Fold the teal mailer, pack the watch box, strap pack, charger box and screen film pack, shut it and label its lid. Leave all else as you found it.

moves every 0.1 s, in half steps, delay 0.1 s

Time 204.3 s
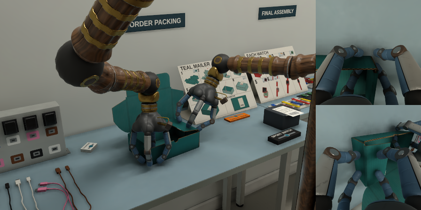C520 R528628539452583472413458524063t500458678i542500679m500542679r458500679e643554494 L490643496499598480491480402041t500531679i531500679m500471678r470500679e458536418

R487524495519500474500i499500500e476484528
R490528494523502471500e470486525
R491528495524502470500t500501500 Lm503473508
R494528494524502470500r501501500
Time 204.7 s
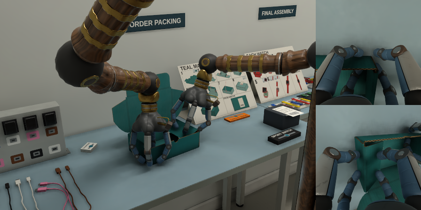C520 R526634539471594484405474518065t500458679i541501679m500542679r458499679e635550501 L490643496499598480491480402041t500531679i531500679m500471678r470500679e458536418

R496528495520502472500i500498500
R497528496519502474500r500501499 Lm502472508
R499522497516502479500r500501499
hold
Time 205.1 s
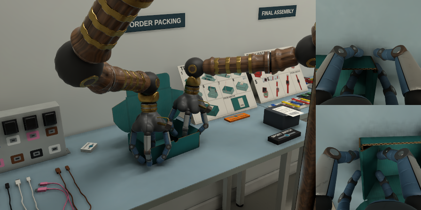C520 R525640538491600498402491517064t500458679i542500679m500542679r458500679e627548503 L490643496500598480491480402041t500531679i531500679m500471678r470500679e458536418

Rr500501500 Lm502471508
Rr500500501
Lm501471508
hold
